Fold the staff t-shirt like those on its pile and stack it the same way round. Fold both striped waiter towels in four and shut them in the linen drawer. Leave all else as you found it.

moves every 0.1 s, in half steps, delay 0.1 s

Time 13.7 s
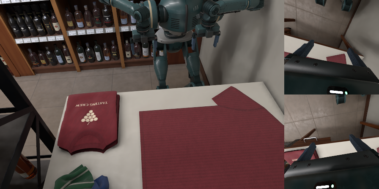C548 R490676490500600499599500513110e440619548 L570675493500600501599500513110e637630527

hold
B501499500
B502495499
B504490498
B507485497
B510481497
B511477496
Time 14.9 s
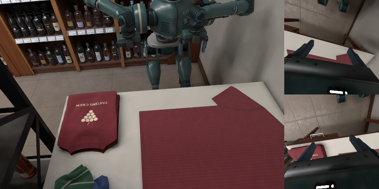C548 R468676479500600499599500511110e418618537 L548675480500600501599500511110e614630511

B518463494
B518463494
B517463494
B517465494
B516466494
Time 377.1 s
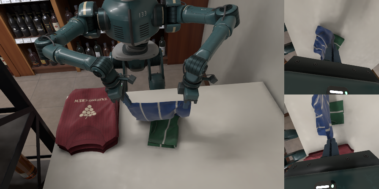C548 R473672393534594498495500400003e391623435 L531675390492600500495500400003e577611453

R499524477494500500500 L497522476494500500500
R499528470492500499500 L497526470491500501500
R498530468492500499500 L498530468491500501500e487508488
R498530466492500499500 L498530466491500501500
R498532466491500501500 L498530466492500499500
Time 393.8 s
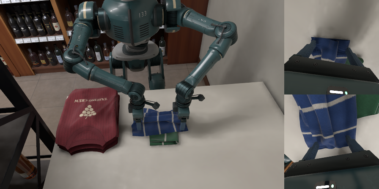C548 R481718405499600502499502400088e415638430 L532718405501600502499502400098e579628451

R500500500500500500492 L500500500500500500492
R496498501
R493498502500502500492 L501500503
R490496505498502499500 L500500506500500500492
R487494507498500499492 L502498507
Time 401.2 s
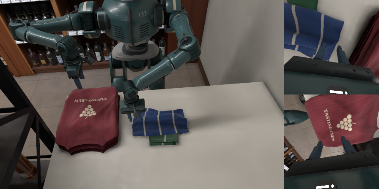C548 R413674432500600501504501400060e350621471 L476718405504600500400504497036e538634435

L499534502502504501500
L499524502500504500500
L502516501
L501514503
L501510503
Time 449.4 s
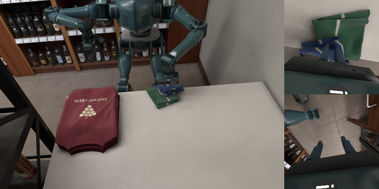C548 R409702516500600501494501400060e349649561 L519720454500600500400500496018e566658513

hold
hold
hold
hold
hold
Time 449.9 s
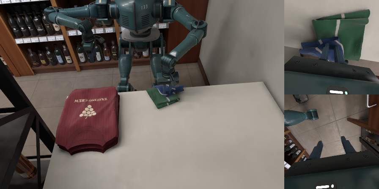C548 R409702516500600501494501400060e349649561 L519720454500600500400500496018e566659513

hold
hold
hold
R506508489494498498492
R511518478487496494500
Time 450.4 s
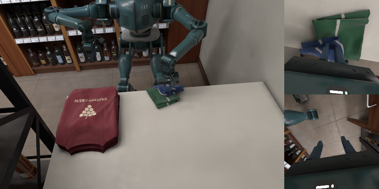C548 R410703515501600498495498400056e349649561 L519720454500600500400500496018e565659513

R517528468478492489500
R522536459473492487492
R523538453471490487500
R523538453471490487492 L500502500
R523536455469490486500
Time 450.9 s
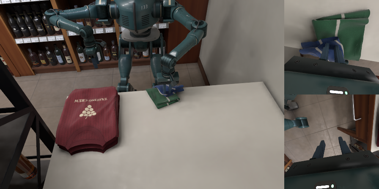C548 R415711504512596476501476403036e348654562 L519720454500600500400500496018e566659513

R525536455469492486496
R525536455469492486500
R525536453469490486500
R523534453469490486500
R523534453469490486500
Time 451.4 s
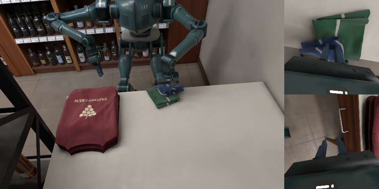C548 R421721492527583452505449414032e348661563 L519720454500600500400500496018e566659513

R525534453469492486500
R525532455471492487500
R523532455471490487500
R522530457471490487500
R519526466475492488500
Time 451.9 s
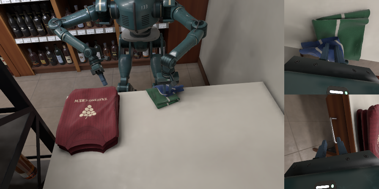C548 R428730480541563434504427432032e350670560 L519720454500600500400500496018e566659513

R514518475482496490500
R507508485491498495500
R502502494
hold
hold
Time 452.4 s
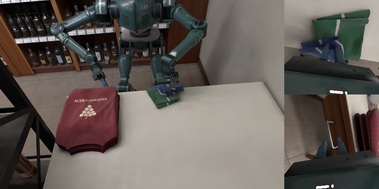C548 R430733477545556431503421438032e351675560 L519720454500600500400500496018e566659513

hold
hold
hold
hold
hold
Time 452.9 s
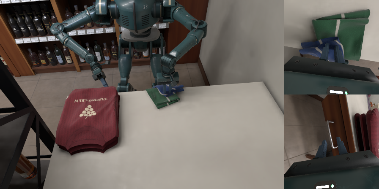C548 R430733477545556431503421438032e351675560 L519720454500600500400500496018e566659513

hold
R504506495e503514499
R508514488e509524492
R512524481e512530487
R516528476e518534483
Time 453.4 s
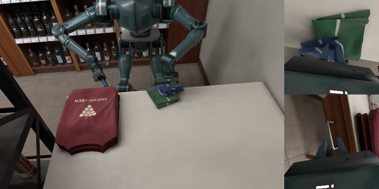C548 R431735475545556431503421438032e352679558 L519720454500600500400500496018e566659513

R517530474e519538485
R517530474e521538486
R519528473e524538484
R520526471e526538483
R520526469e526536483
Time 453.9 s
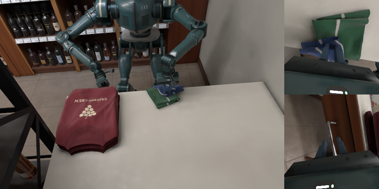C548 R436744467545556431503421438032e359689554 L519720454500600500400500496018e566659513

R520524471e528534484
R516518476
R511512485
R507508492
hold
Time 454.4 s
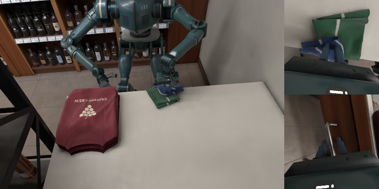C548 R439747463545555430502421439032e363695551 L519720454500600499400500497018e565659513

hold
hold
hold
hold
hold
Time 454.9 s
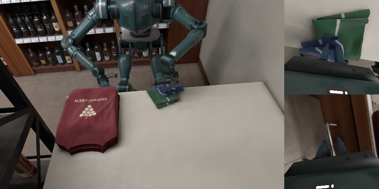C548 R439747463545555429502421439032e363695551 L519720454500600499400500496018e566659513

hold
hold
hold
hold
hold
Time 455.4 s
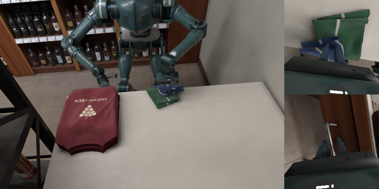C548 R439747463545555429502421439032e363695551 L519720454500600499400500496018e566659513

hold
R506508495503500499468
hold
hold
R504508495502498501500
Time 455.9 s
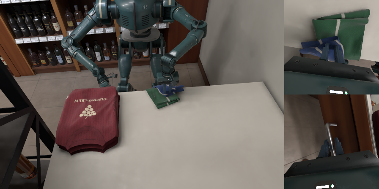C548 R439748462545555430502421439012e364696551 L519720454500600500400500496018e566659513

hold
hold
hold
hold
hold
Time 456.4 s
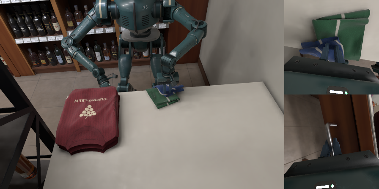C548 R439748462545555430503421439012e364695550 L519720454500600500400500496018e566659513

hold
hold
hold
hold
R501502504
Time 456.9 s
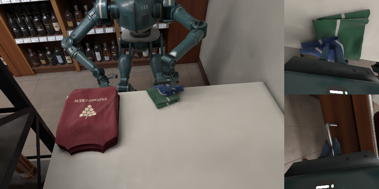C548 R439748462545555430503421439012e364695550 L519720454500600500400500496018e566659513

R501502511
R500502519
R499502529
R499502535
R499502535
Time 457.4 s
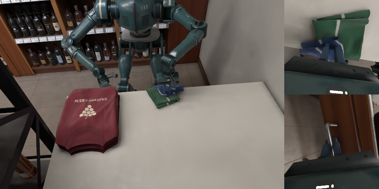C548 R439748465545555430503421439012e363696553 L519720454500600500400500496018e566659513

R499502535
R499504535
R499504535
R499504535
R499504531503500499500
